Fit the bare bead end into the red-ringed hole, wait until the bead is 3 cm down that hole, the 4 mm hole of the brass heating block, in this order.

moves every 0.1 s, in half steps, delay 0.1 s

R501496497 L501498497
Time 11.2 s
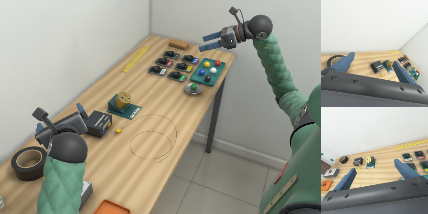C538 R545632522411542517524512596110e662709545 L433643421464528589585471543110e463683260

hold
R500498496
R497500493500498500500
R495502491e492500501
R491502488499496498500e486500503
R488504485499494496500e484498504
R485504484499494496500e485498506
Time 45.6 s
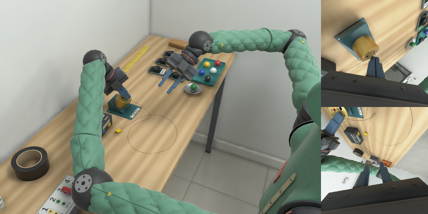C538 R509659481441563450580553471030e654645561 L474689509553583515575445537000e463673379

hold
hold
L501496497500500500508
hold
hold
hold
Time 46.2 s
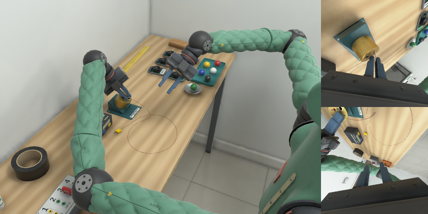C538 R509659481441563450580553471030e654645561 L474689510553583515575445536006e463673379

L501498497
hold
L502496499
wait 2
L501498497
hold
L501496497
L499492496
L494486496501500502506
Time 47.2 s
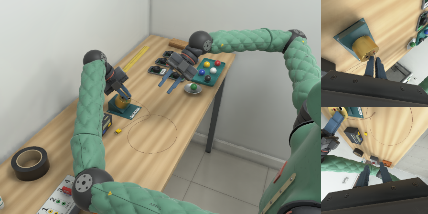C538 R509659481441563450580553471030e654645561 L474689510553583515575445537006e463673379

L492482495
L489476494500500500517
L484468493e503478514
L479454491500500500521e502470510
L472442487e501462513
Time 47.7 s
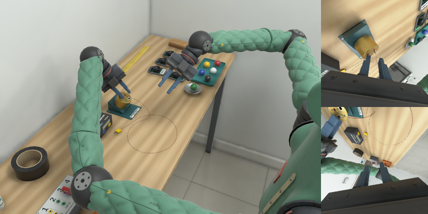C538 R509659481441563450580553471030e654645561 L471685509553584515576446537023e462670379

L469436486500500500521e501458515
L467430487
L472436487500500500505
L479448491
L487468494
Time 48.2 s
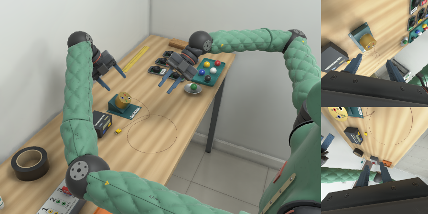C538 R509659481441563450580553471030e654645561 L462669506553584515576446537069e461659380

hold
L501494497
hold
hold
L500496496
hold
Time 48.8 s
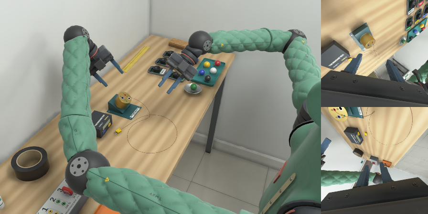C538 R509659481441563450580553471030e654645561 L461665506553584515576446537069e461656380

hold
hold
hold
hold
hold
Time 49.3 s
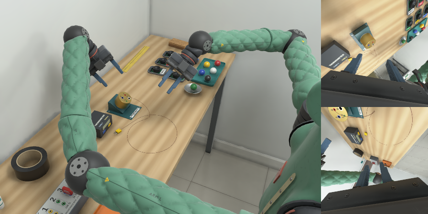C538 R509659481441563450580553471030e654645561 L461665506553584515576446537069e461656380

hold
hold
hold
hold
hold
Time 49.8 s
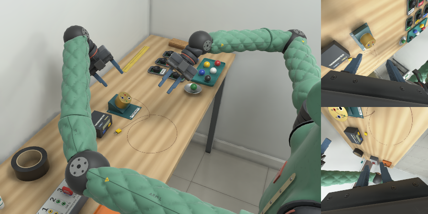C538 R509659481441563450580553471030e654645561 L461665506553584515576446537069e461656380

hold
hold
hold
hold
hold
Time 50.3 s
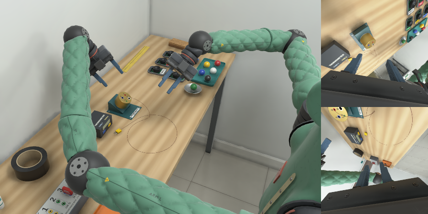C538 R509659481441563450580553471030e654645561 L461665506553584515576446537069e461656380

hold
hold
hold
hold
hold
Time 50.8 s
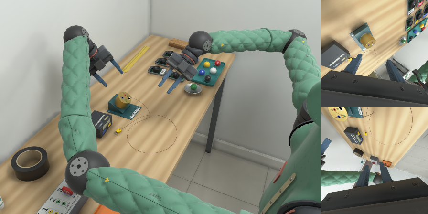C538 R509659481441563450580553471030e654645561 L461665506553584515576446537069e461656380

done
